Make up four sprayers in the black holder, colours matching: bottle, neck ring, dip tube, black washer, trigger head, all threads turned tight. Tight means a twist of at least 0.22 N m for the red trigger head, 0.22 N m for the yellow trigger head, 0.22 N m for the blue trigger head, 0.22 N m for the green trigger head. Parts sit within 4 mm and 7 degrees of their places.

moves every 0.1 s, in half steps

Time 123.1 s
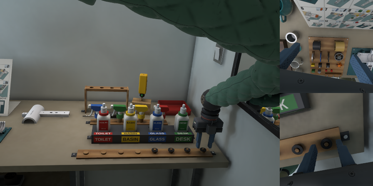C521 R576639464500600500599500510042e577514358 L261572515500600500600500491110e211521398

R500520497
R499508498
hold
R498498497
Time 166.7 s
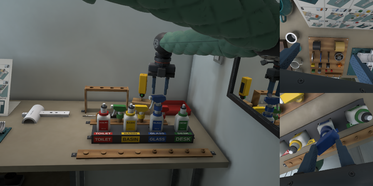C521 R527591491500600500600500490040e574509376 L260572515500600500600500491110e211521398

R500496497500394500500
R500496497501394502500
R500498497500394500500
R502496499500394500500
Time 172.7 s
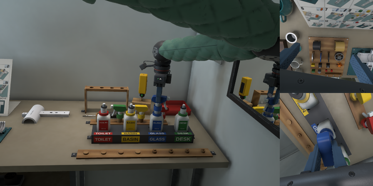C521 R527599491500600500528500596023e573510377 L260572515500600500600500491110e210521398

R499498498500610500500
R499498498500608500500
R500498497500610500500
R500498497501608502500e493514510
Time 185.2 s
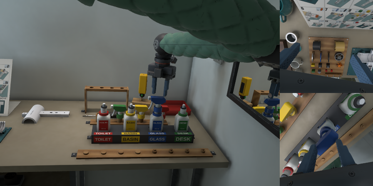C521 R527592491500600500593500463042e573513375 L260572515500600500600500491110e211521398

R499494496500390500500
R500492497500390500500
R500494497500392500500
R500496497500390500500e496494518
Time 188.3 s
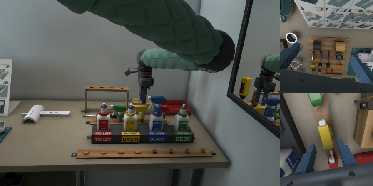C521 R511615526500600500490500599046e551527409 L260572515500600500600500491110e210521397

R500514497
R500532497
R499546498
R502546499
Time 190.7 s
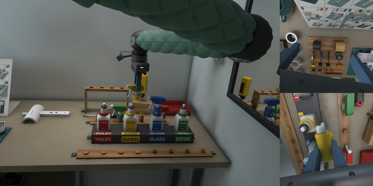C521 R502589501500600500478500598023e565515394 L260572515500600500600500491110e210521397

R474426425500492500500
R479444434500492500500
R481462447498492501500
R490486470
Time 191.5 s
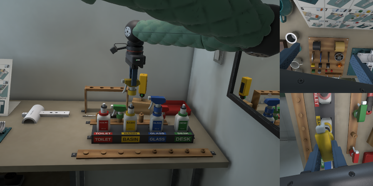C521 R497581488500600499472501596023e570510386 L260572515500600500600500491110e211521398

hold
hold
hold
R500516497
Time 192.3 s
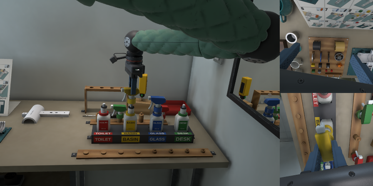C521 R497592488500600499472501596023e569513386 L260572515500600500600500491110e211521398

R502528496
R502516499
R500510497
R500508497
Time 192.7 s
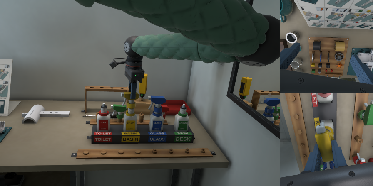C521 R497596488500600500472500596023e569515386 L260572515500600500600500491110e210521398

R502506499
R502504499
R500504497
hold
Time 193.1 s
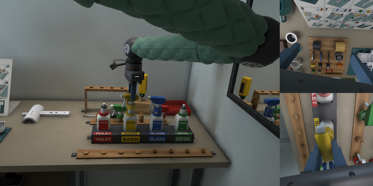C521 R497597488500600499472501596023e568516386 L260572515500600500600500491110e211521398

hold
hold
R502498499502524499500e495502511
R502498499502552499500
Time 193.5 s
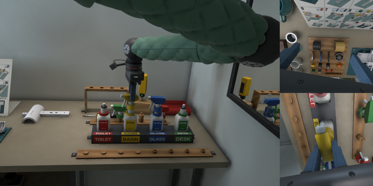C521 R497597488500600500485500599023e568516386 L260572515500600500600500491110e210521398

R500498497501580502500
R502498496501600502500
R503498498500610500500
R502498499500610500500
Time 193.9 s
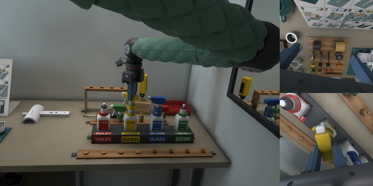C521 R497598488500600500547500588023e568519385 L260572515500600500600500491110e210521398

R500498497500610500500e489518508
R500498497502608499500
R500498497499612498500
R502498499499612498500
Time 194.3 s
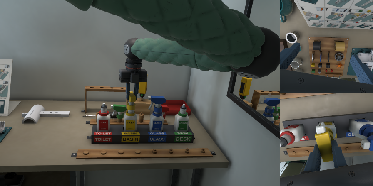C521 R497598488500600500597500524023e567522384 L260572515500600500600500491110e211521398

R502498496499608498500e490520507
R502498496500612500500
R502496496500610500500
R502498496499610498500
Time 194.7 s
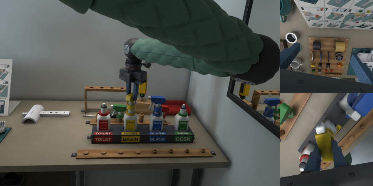C521 R497598488500600500583500445023e566526382 L260572515500600500600500491110e210521398

R502498496499610498500e488522507
R503498498498604501517
R502498496498564501500
R500498497
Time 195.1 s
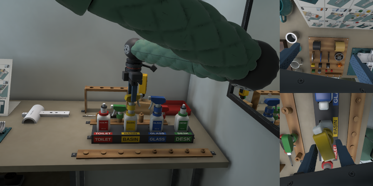C521 R497598488500600500529500404040e565529381 L260572515500600500600500491110e211521398

hold
R500494497500498500500
R500470497500484500500
R502448499500464500500
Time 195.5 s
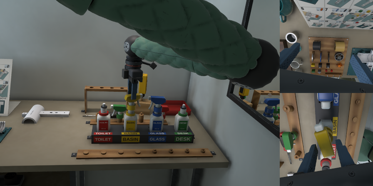C521 R497595488500600499533499405040e565528381 L260572515500600500600500491110e211521398

R502458499500434500500
R502482496500406500500
R502494496500394500500e500484517
R502496499500394500500
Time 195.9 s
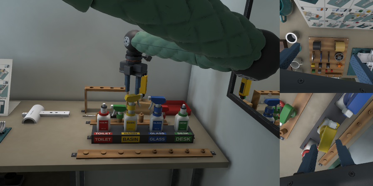C521 R497590488501600499588499452040e567523383 L260572515500600500600500491110e211521398

R502498499500394500500
R500500497500394500500
R500498497501394502500
R500498497500392500500e499486516
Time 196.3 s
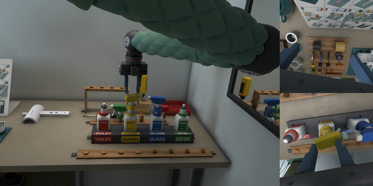C521 R497590488500600500595500531040e568520383 L260572515500600500600500491110e211521398

R500498497500392500500
R502496499500394500500
R503498498500394500500
R502498499500394500500
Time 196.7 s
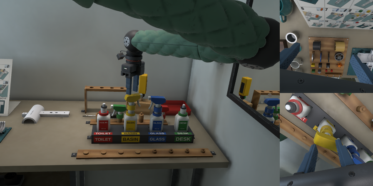C521 R497590488500600500544500590040e569517384 L260572515500600500600500491110e211521398

R500500497500392500500e497490517
R500506497500398500500
R502524499500424500500
R500544497500450500500
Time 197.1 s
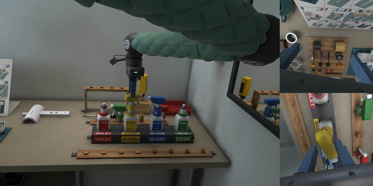C521 R497593488500600500484500599040e569515386 L260572515500600500600500491110e210521398

R500536497500476500500
R503514498500494500460
R503500498500522500500
R500498497500552500500
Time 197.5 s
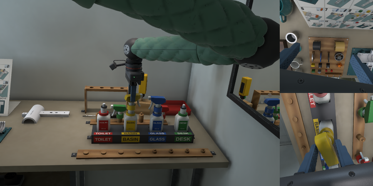C521 R497598488500600500480500598039e568517386 L260572515500600500600500491110e210521398

R500498497502580499500
R500498497502598499500e492516506
R500498497501608502500
R500498497500610500500
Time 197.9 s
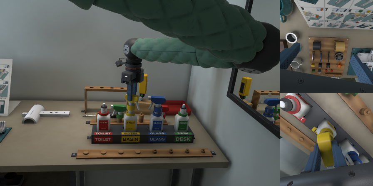C521 R497598488500600500556499583023e568519385 L260572515500600500600500491110e210521398

R502498499500608500500
R500498497500610500500e489522505
R502498496500610500500
R502498496500610500500
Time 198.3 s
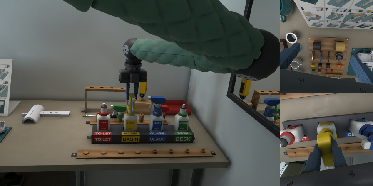C521 R497598488501600500599499514023e567523383 L260572515500600500600500491110e210521398

R502498496498608501500e489520508
R502498496498610501500
R500498497500610500500
R500498497500608500500
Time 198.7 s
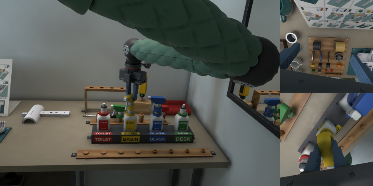C521 R497598488501600500577500436023e566527382 L260572515500600500600500491110e210521398

R500498497498610501500
R502500496498602501517e488522507
R500498497500564500500
R500498497500522500500
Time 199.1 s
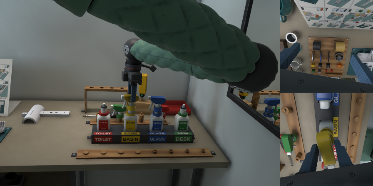C521 R497598488500600500528500404040e565530381 L260572515500600500600500491110e210521398

hold
R503494498500498500500
R503468498500484500500
R502448499500464500500
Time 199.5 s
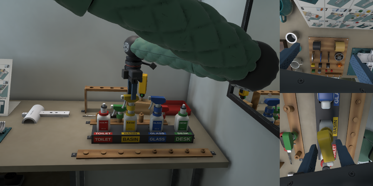C521 R497594488500600500536500407040e565529381 L260572515500600500600500491110e211521398

R500460497500434500500
R500480497500406500500
R502494499498394501500
R503498498498392501500e499484518
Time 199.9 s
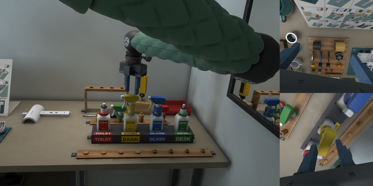C521 R497590488500600500582500442040e566525382 L260572515500600500600500491110e211521398

R503498498500392500500
R500498497500392500500
R500498497500392500500
R500496497500394500500
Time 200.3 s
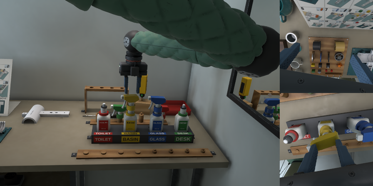C521 R497590488501600500596499529040e567521383 L260572515500600500600500491110e211521398

R500498497500392500500e499486516
R500498497501390502500
R502498499501394502500
R503500498500392500500
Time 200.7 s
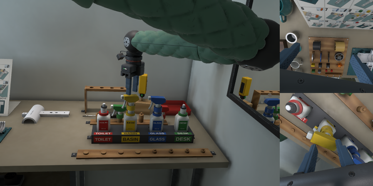C521 R497590488500600500553500585040e568517384 L260572515500600500600500491110e211521398

R503500498500392500500
R502504499500396500500
R500526497500422500500e493502518
R500544497500452500500
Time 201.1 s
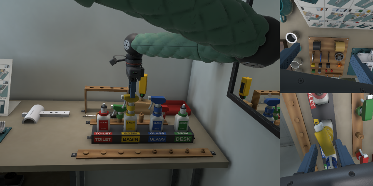C521 R497595488500600500479500598040e569516385 L260572515500600500600500491110e211521398

R503534498500476500500
R503512498
R500500497502498499500
hold
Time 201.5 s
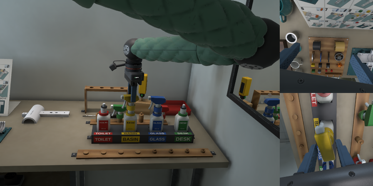C521 R497598488501600500472500596040e568517386 L260572515500600500600500491110e210521398

hold
hold
R502498499501526502460
R502498499501554502500
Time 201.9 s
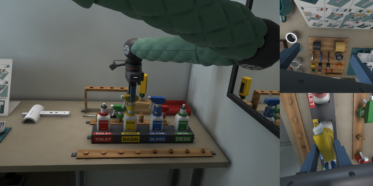C521 R497598488500600501486499599025e568517385 L260572515500600500600500491110e211521398

R502500496500578500500
R502498496500598500500
R500500497500610500500
R500500497500610500500e489520508
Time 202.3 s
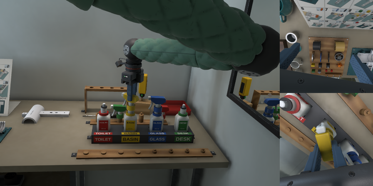C521 R497598488501600501556499583023e567521384 L260572515500600500600500491110e210521398

R500500497498610501500
R500500497498612501500
R502500496500612500500
R502500496500612500500e489522505
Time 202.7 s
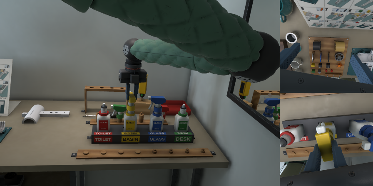C521 R497598488501600501599499514023e566524383 L260572515500600500600500491110e211521398

R502500496498612501500
R502500496498610501500
R502500496498610501500
R500500497498610501500e486524508
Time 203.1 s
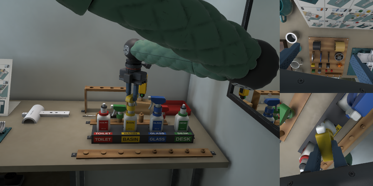C521 R497598488500600500577500436023e565529381 L260572515500600500600500491110e211521398

R499498496498608501500
R499500496498602501517
R500500497500564500500
R500498497500522500500
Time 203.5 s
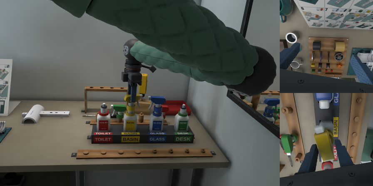C521 R497598488500600500529500404038e564532380 L260572515500600500600500491110e211521398

R500498497498504501500
R502492499498498501500
R503468498500484500500
R503448498500464500500
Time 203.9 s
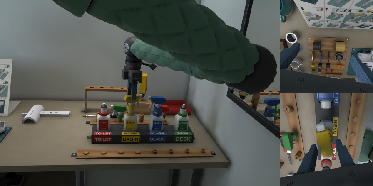C521 R497594488500600499536499407040e564531381 L260572515500600500600500491110e211521398

R503458498500432500500
R500482497501406502500
R500494497501394502500e500482520
R502498499500392500500
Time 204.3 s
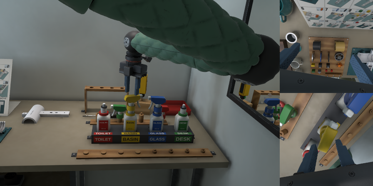C521 R497591488500600500587500451040e566526382 L260572515500600500600500491110e211521398

R502498499500392500500
R500498497500394500500
R502498496500394500500
R502496499500392500500e499486518
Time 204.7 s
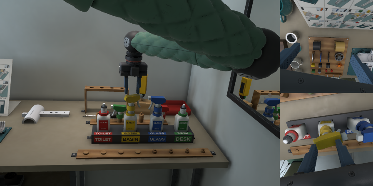C521 R497591488500600500595500530040e567522383 L260572515500600500600500491110e211521398

R500498497500392500500
R500498497500394500500
R500498497500392500500
R502498499500392500500
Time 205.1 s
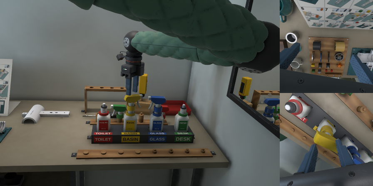C521 R497591488500600500544500590040e568519384 L260572515500600500600500491110e211521398

R503498498500392500500e497488517
R502506496500396500500
R502526499500422500500
R500546497500452500500
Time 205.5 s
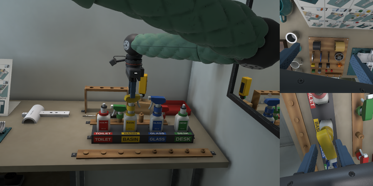C521 R497595488500600500479500598040e568517385 L260572515500600500600500491110e211521398

R502534496500476500500
R503514498501496502460
R502500499501522502500
R500496497500550500500
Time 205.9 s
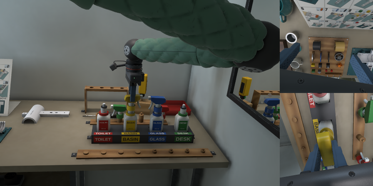C521 R497598488500600500485500599023e568519385 L260572515500600500600500491110e210521398

R500496497500578500500
R500498497500600500500e490516507
R500498497500608500500
R500498497500608500500
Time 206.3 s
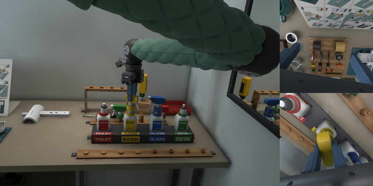C521 R497598488500600500547500588023e567521384 L260572515500600500600500491110e210521398

R500498497500612500500
R500498497500610500500
R502498496500612500500e489522508
R502498496500610500500
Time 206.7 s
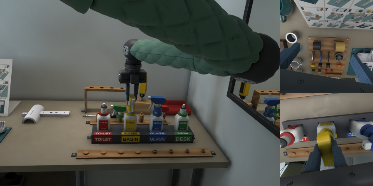C521 R497599488501600501599499514023e566525383 L260572515500600500600500491110e210521398

R503498498498608501500
R502498499498610501500
R500500497500612500500e485526506
R499500496500612500500
